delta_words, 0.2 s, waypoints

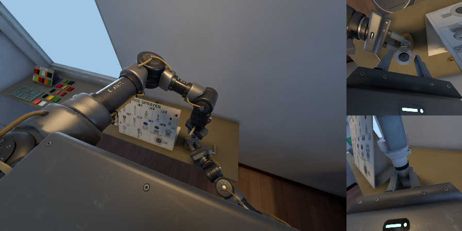R 114 686 292, -43 17 89, 90 0 44, 24. L 116 603 288, 0 100 0, -65 0 76, 57. Camera 1604, 0 81 58, 100 0 0

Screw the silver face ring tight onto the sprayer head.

R right 0 close 23 L right 0 cw 2 close 16
